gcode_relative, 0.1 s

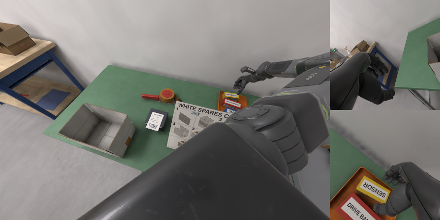R 220 -765 102, -10 22 -97, 69 -68 -23, 58, tips 15 10 125, 21 83 125, 4 84 125, -12 84 122, -27 86 109. L 419 415 338, 32 -11 -94, -88 32 -34, 40, tips 15 -20 125, 21 -74 125, 4 -75 125, -12 -74 122, -27 -77 109. Base. Head -34 57. Camera 48 -41 675, 45 -30 -84, -55 -83 0

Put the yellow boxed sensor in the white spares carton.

T1 G91 G1 X0.0 Y0.3 Z-1.3 A0.0 B0.0 C0.0 S58.7
